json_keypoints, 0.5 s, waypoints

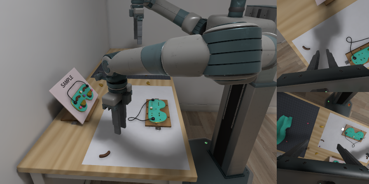R 469 -232 295, 0 0 -100, 0 100 0, 128. L 608 261 67, -1 -1 -100, -55 -84 1, 30. Base. Camera 621 823 516, -13 -88 -47, -99 15 0
{"right": {"points": [468.9, -232.1, 415.4, 468.6, -305.6, 295.1, 468.7, -157.6, 295.7]}, "left": {"points": [609.2, 261.8, 186.8, 594.3, 240.4, 67.1, 621.5, 281.9, 66.6]}, "base": [0.0, 0.0, 0.000]}

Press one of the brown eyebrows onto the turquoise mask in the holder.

{"right": {"points": [468.8, -232.1, 415.5, 468.6, -305.7, 295.3, 468.7, -157.7, 295.8]}, "left": {"points": [663.3, 321.8, 175.1, 671.0, 298.8, 55.0, 654.1, 345.5, 55.3]}}
